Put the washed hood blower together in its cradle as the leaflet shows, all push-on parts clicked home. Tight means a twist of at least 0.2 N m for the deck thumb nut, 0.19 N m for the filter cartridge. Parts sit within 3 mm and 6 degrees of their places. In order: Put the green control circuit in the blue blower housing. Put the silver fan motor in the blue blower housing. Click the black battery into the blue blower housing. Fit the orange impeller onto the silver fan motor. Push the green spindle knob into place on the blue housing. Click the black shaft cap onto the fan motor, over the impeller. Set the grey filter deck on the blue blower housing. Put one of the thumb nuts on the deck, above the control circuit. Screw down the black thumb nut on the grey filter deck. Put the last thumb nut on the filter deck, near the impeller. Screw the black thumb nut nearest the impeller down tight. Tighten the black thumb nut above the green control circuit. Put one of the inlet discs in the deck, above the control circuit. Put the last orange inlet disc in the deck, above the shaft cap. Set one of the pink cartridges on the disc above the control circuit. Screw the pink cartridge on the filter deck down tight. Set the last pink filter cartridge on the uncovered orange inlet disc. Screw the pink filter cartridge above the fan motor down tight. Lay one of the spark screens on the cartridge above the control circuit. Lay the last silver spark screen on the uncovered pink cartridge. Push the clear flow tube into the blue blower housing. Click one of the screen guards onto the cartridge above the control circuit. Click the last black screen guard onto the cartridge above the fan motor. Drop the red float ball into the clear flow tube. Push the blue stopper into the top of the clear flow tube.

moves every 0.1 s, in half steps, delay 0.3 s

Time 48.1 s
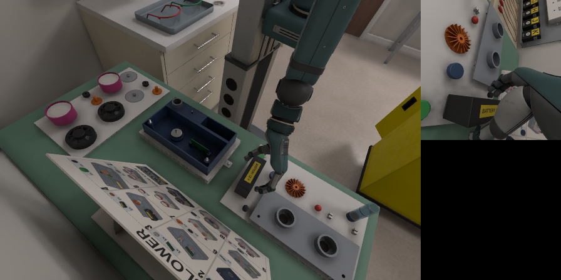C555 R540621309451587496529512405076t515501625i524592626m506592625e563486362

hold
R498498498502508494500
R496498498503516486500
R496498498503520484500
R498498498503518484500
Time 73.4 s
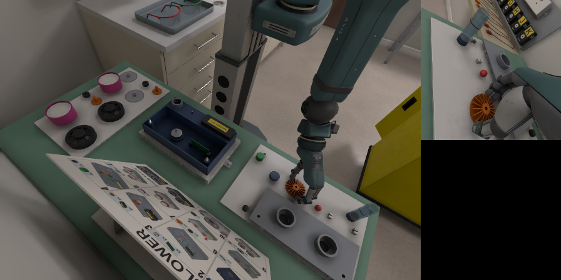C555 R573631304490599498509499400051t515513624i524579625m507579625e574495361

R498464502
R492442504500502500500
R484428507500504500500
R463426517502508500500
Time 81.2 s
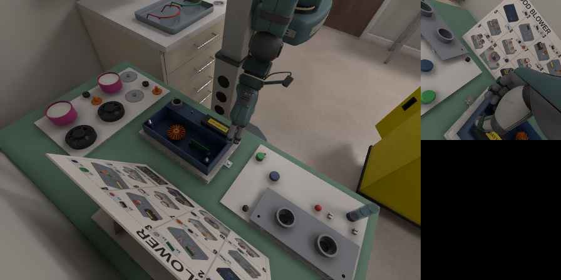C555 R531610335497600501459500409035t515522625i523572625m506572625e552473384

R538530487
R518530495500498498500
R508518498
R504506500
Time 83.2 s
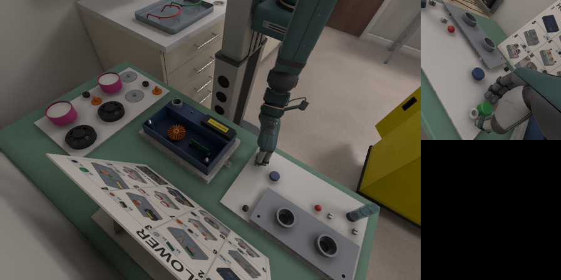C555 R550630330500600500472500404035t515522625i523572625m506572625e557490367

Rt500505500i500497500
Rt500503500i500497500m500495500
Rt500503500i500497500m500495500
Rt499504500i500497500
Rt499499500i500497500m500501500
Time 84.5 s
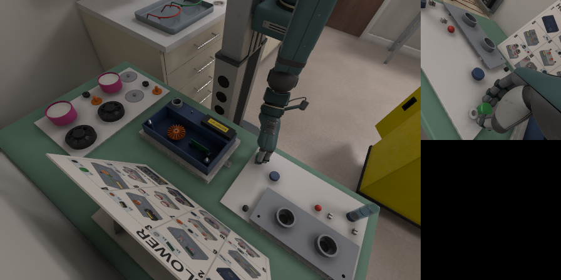C555 R550630330500600500472500404023t515526624i524562626m506565625e557490367

Rt501507499i499496499m500497500
Rt501508499i499495499
Rt501509499i499494499m500495499
Rt501510498i499494498
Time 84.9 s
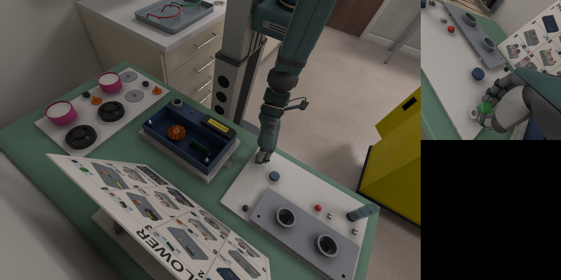C555 R550630330500600500472500404020t515528624i524562625m506564625e557490367

R500492500i499493498m500495498
R500476500
R498456502
R492436506
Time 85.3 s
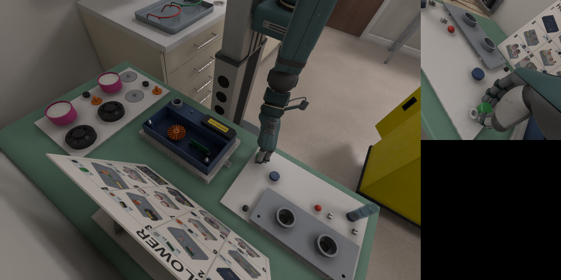C555 R550630330500600500472500404019t515528624i524561625m507563625e557490367

R477426513500506500500
R459424524500512500500
R441436536500518500500t501512497m499495498
R424458545500524500500t501514496i498493498m499494498
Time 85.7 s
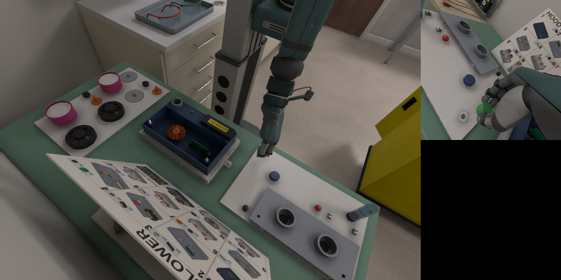C555 R548617331500600500470500405019t515528624i524561625m507563625e559478377

R416480549502526500500t502515496i498492498
R410492553502526500500
R408498555500528500500m500493497
R406502557500528500500
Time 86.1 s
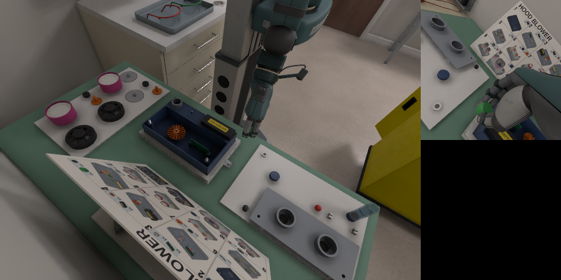C555 R534607340500600500455500411018t515529624i524561626m506563625e554469389

R408502555502528500500
R408502555500528500500
R410500553500526502500
R418500551500522502500
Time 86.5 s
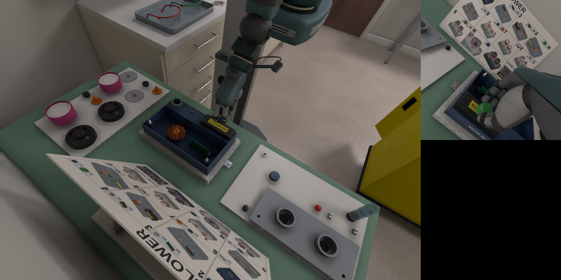C555 R515606351501600500437500422018t515529624i524561626m506563625e545469395

R432508543502518502500
R449518532502514500500
R467524521500508500500
R484526511500504502500t501512497m500495498
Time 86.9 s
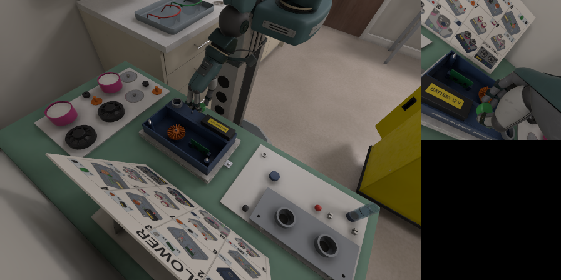C555 R500607360500600499426500433018t515529624i524561626m506563625e539470399

R494518506t500510498i499494498
R498508502
Rm500496498
Rt501511497
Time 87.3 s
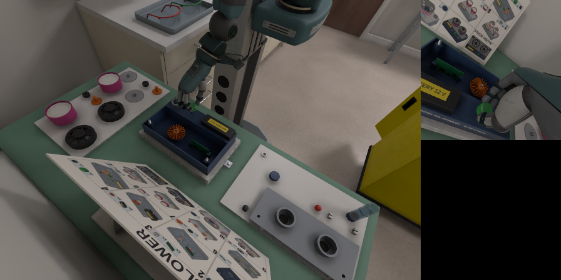C555 R494612363500600500422500437019t515528624i524561626m506563625e532474399

hold
R500500500
R498502498
R498504498500502498500
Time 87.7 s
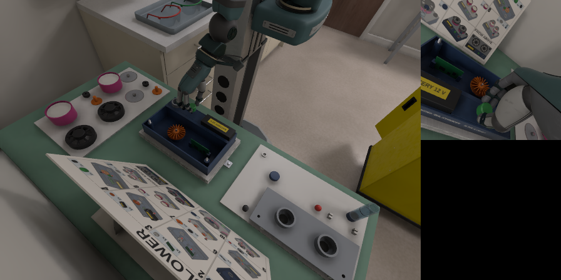C555 R494612363500600500422500437019t514528625i524561626m506563625e532474399

R498506498
R500508500500500500500
R500508500
R500510500
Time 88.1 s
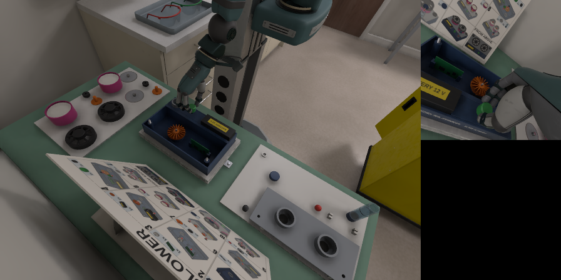C555 R494613363501600500422500438019t514528624i524561626m506563625e531475398

R500510500
R500508500
hold
hold
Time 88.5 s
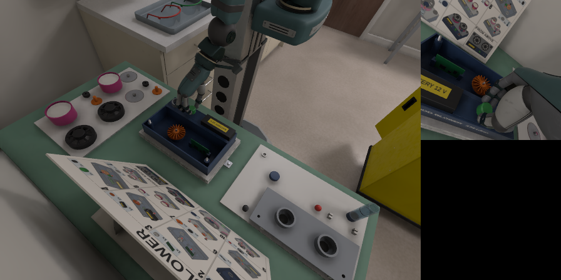C555 R494615363500600500422500437019t515528624i524561626m506563625e530477397

hold
Rt503518495i498491497m500492497
Rt504527490i498486495m499488495
R500502500t504528489i497485494
R500506500t503528489m499487494
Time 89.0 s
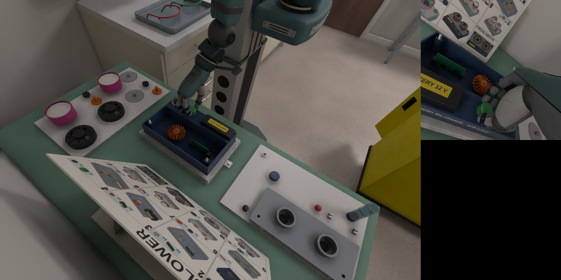C555 R494615363500600500422500437019t515528624i524561626m506563625e530477397

R500510500i497484494
R500510500
R500512500t504532487i497483493m500486494
R500516500t504535485i496482493m500484493
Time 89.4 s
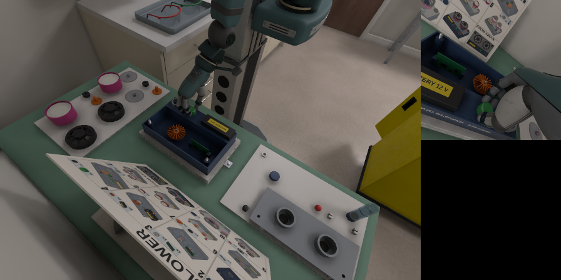C555 R494616363500600500422500437017t515529624i523560625m506562624e529478397

R500516500t505538482i496480491m499482492
Ri497480492m499483492
R500512500
R498506500m500483492
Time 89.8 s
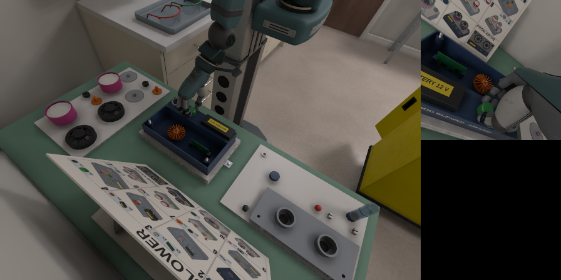C555 R494617363500600499422500437017t515529624i523560625m507562624e529478396

R500502500
R500498500
R498498500
R498498500
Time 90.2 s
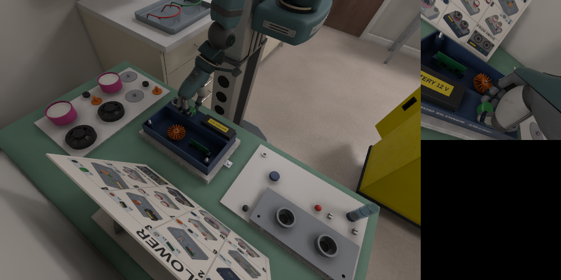C555 R494617363500600500422500437016t516529624i525559625m506562624e529478396

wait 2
Rt503526490i496487495m500488495
Rt500506499i499497499m500497499
Rt500499500i500501500m500501500
Rt500497500i501503500m500504500
Rt500495499i500509500m500507500
Rt500495499i500511499m500509500
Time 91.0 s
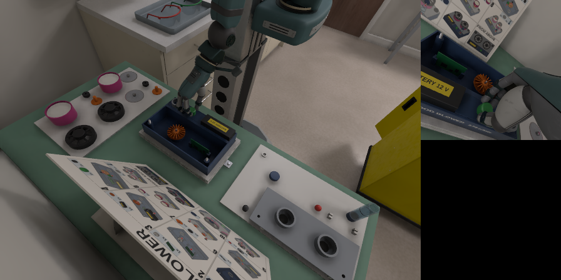C555 R494616363500600500422500437019t515527625i525560626m505562625e529478396

Rt500496500i499508500m501504501
Rt500499501i499503500
hold
Rt500502500i499499500
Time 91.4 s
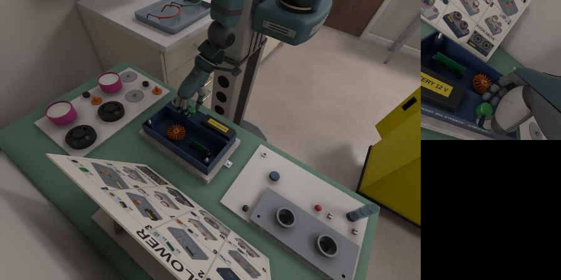C555 R494616363500600500422500437031t515523624i525569625m505570625e529478397

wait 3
R502484498i500499500m500499500
R504468492t500508498i500495499m500495498
R517468469498494498500t500503500i500497500m500497500
R532480443496490498500t501509498i499495499m500495498
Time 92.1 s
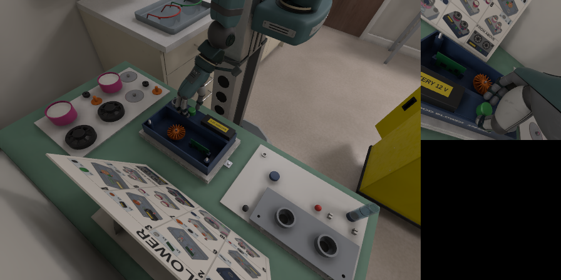C555 R494616363500600500422500437031t515524624i524570625m506570626e530477397

R543492422494488496500t500499501i500500501m500501501
R549498410494486496500t500507499i500496499m500496499
R552500406494486496500t499496501i501502500m500502501
R554500406494488494500i500501500
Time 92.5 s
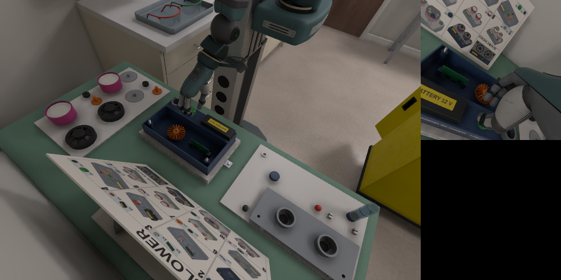C555 R497611356501600498425500434022t515529623i524566625m506566625e535474396

R554500406494488494500
R554500404492488494500
R554500404492490494500
R554498406494490494500
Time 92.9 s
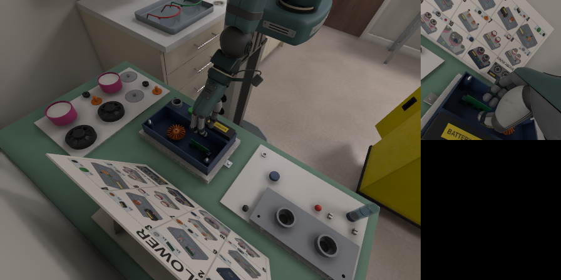C555 R508610337505600495431500427021t515529624i524566625m506566625e541476388

R553498408494492494500
R554500406494492494500
R554502406494494494500
R551504412494494494500
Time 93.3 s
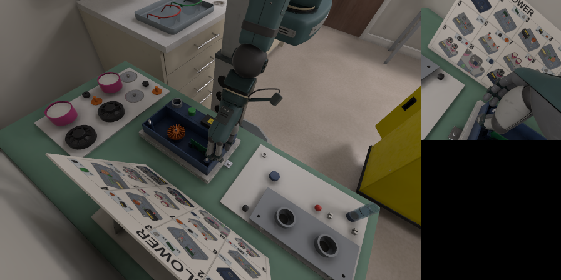C555 R520610314511599491438500421025t515527624i524567625m506567625e548481378

R543516428496496494500
R532530445498498496500
R519536469498498498500
R509532486
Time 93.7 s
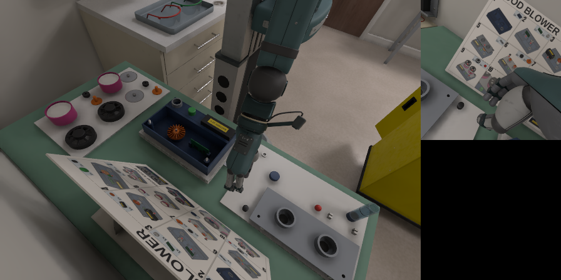C555 R529611297515598489442500419025t515527624i524567625m506567625e552485372

R502518498
R500506500
hold
hold
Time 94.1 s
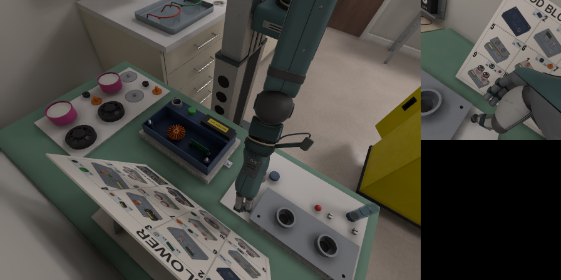C555 R534618289518598488443501418025t515527624i524567625m506567625e554493366

R500514500
R500528500498500500500
R500536500
R500538502
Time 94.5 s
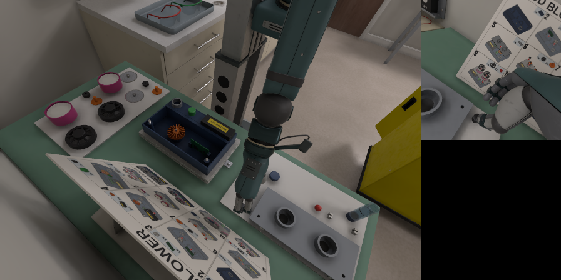C555 R534619289518598488443500418025t515527624i524567625m506567625e553494365

R500534500
R500530500
R500522502
R500514500
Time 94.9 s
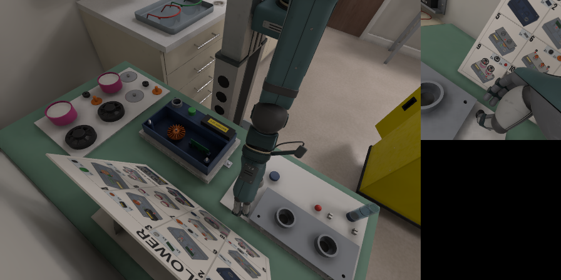C555 R534626289518598487443500418025t515527624i524567625m506567625e553499363

R500508500
hold
hold
Rt500504500i500495500m500496500
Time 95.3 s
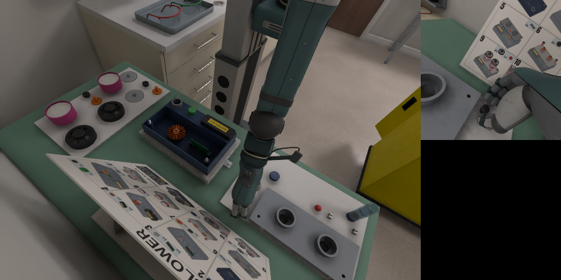C555 R534631289518598487443499418025t515527624i524567625m506567625e552503361

hold
Ri500495500m500496500
Rt500503500i500495500m500496500
Rt500503500i500495500m500496500
Ri500495500m500496500
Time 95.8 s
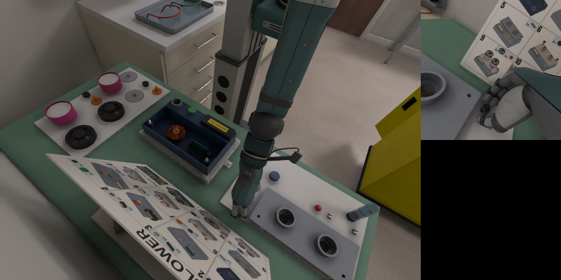C555 R534631289518598487443499418018t515530624i524563625m506563625e552503361

Rt500503501i500495500m500496501
Rt500499501i500499500m500496501
Rt500501500i500499499m500501500
Rt501506498i499497499m500499499
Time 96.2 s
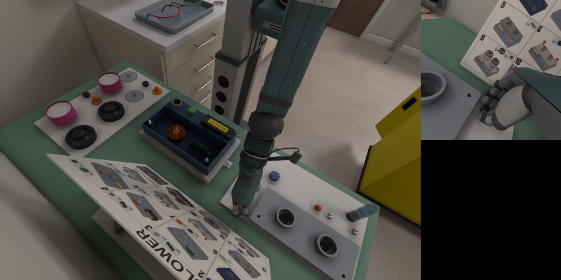C555 R534631289518598487443499418012t515532624i524558626m506560625e552503361

Rt501512496i499495498m500497498
Rt501514496i499493498m500495498
Rt501512496
Rt501512496i498492497m499494497
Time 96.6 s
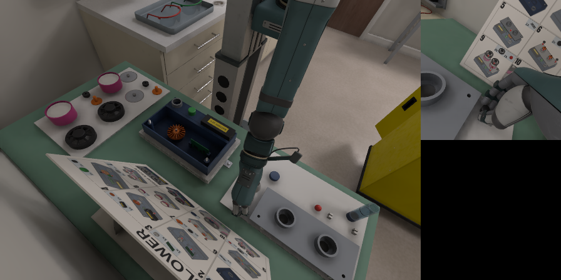C555 R534631289518598487443499418010t515532625i524557625m506558625e552503361

hold
Ri498493498
hold
R500492500
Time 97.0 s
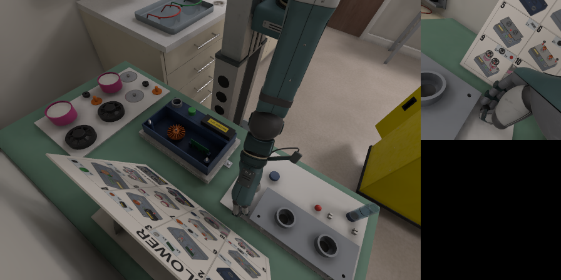C555 R534631289518598487443499418007t515535624i524556625m506558625e552503361

R498476500
R496454504500502500500
R492434510t501507499i499497499m500496499
R481426523500504500500t501507498
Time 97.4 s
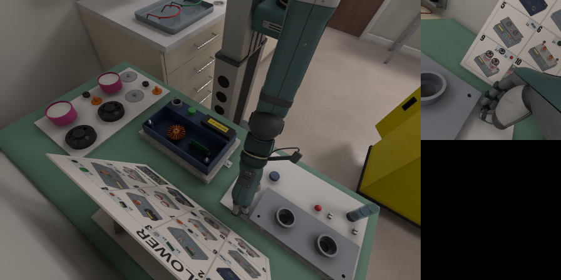C555 R534630289518598487443499418006t515535624i524555625m506558624e552503362

R466426541500510500500t501508498m500495498
R450442556500514500500
R439466568502516500500t500505498i500497499m500497499
R435486574502518500500t499498502i501498501m501500502
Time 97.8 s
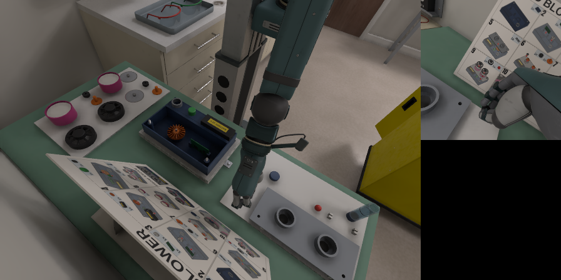C555 R531616292517598486440499420001t516538623i523552625m506556624e552489370

R456496548m501500502
Rt500499502m501499502
Rt500503501m500497501
R500500500t500501501i500502500m500502501
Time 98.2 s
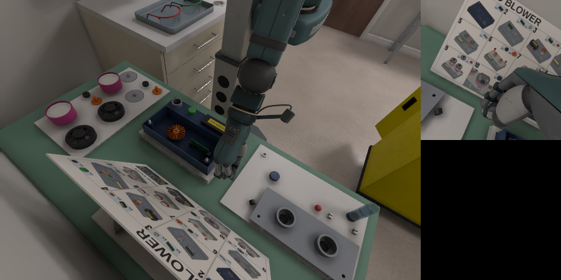C555 R520609305516597484432499426000t516541622i523552625m506553623e548483376

R504500498500496502500t500486500i500516500m500516500
R510500494502490506500t500476499i501523500m500521499
R516500491506482510500t500478499m500521499
R520498489507476514500i500515500m500513500
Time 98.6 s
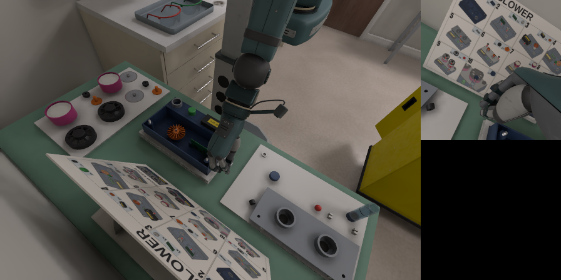C555 R518609307515598485432499427000t515540625i524551626m506553626e547482377

R522498489505472516500t500495500
R527500487505472516500
R527500485507470518500
R527500485507470518500
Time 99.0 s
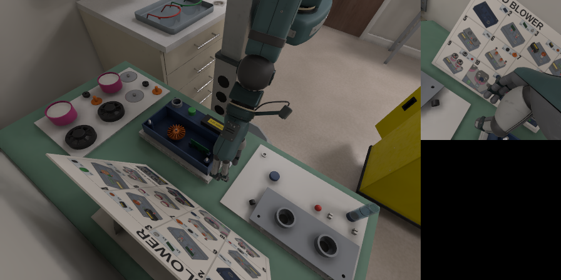C555 R521609305509599490443497418042t515518624i525575626m507576625e550482376

R527500487505470518500
R529502487505472516500
R529504487505472516500
R527504487505470518500
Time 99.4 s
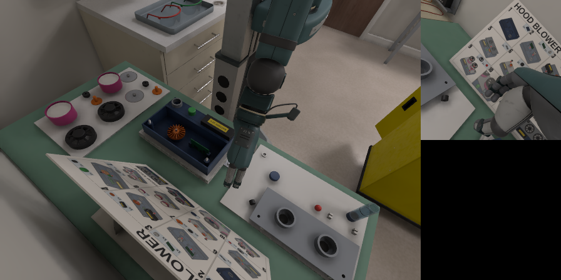C555 R526609303498600495461495408045t515517624i524577626m507577625e552482375

R527508487505470518500
R527512487505472518500
R526518489505472516500
R522522491503476516500
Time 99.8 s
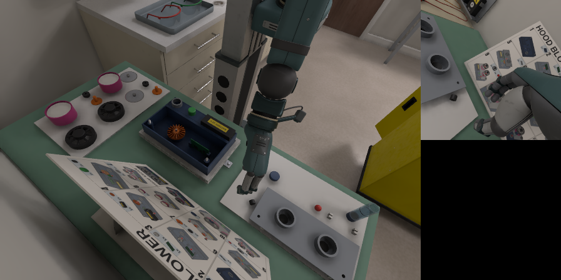C555 R531610300484599498486495401045t515517624i524577626m507577625e556483373

R520528491504480512500
R516534493504484510500
R510536496502490506500
R506530498500494504500
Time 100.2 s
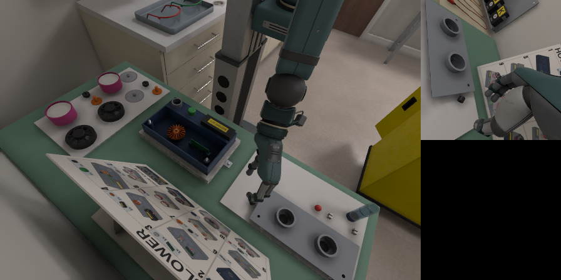C555 R536614298472596497505498400045t515517624i524577626m507577625e558487369

R504518500
hold
hold
hold
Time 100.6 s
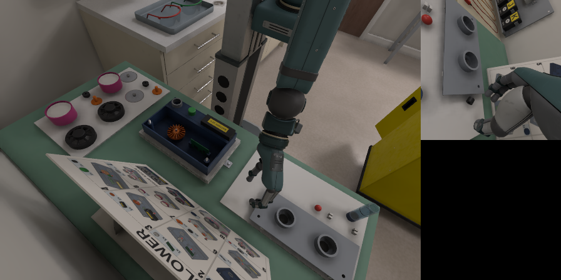C555 R537620297468595496512500401045t515517624i524577626m507577625e558491366

R498508500
R496518498500502500500
R498522498
R500522500
R500516500
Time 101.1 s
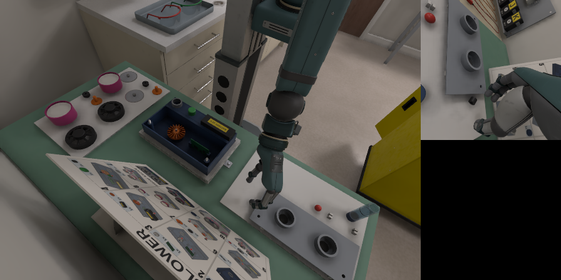C555 R537622297468595496513500401045t515517624i524577626m507577625e557493365

R500512500
R500508500
R500506500
R500504502
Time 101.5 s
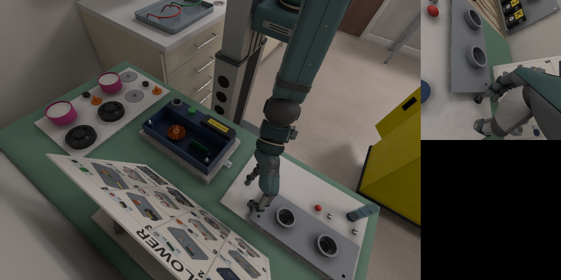C555 R537626297469595496512500401045t515517624i524577626m507577625e557496363

R500502504
R500500506
R500498508
R500498508
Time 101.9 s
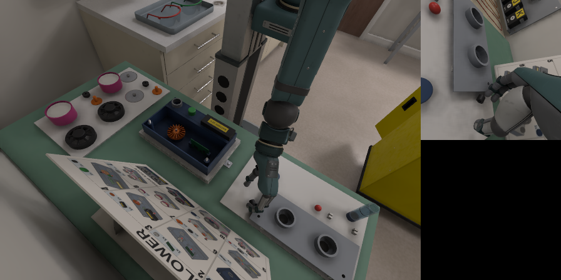C555 R537628297469595496512500401045t515517624i524577626m507577625e557497363

R500500508
R498500508500502500500
R498500508
R498500508i500499499
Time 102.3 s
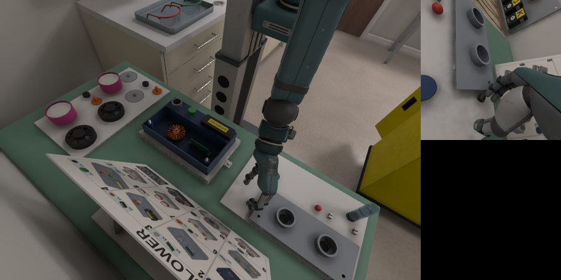C555 R537627298468595496512500401045t515517624i524577626m507577625e557496363

R500502508
R500500506
hold
hold
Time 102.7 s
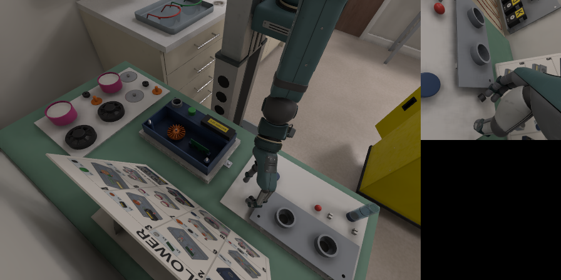C555 R537627300468595496511500401045t515517624i524577625m507577625e556496364

hold
R500498496498508494500t500510500i500490501m500489500
R500496494498514488500t500504500i500499501m500498500
R500496494499520484500t500504500i500497500m500496500
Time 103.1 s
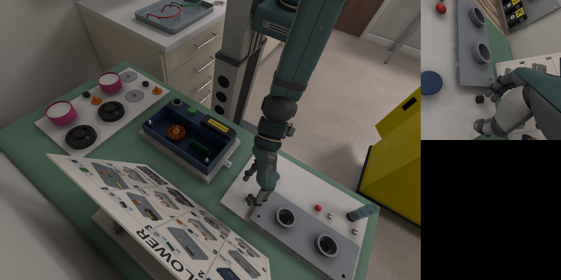C555 R537627301468595496511500401045t515517624i524576625m507577625e556495364

R502496492499522482500t500504500i500495500m500496500
R502496492499524480500
R502496490499526480500t500504500m500495500
R500498490499526480500t500504499i499497499m500497499
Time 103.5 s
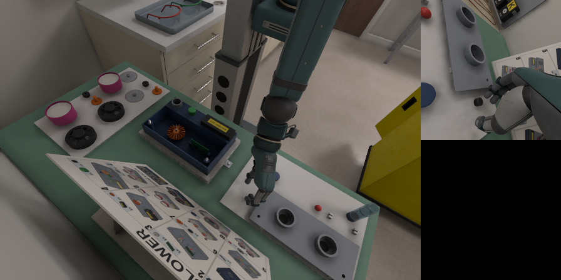C555 R537627299479598499497498400034t515522624i524572626m507571625e556495364

R502500492499524482500t500502500i500499500m500499500
R502502494499522484500
R502502496498518488500i500501500
R500506498498510494500
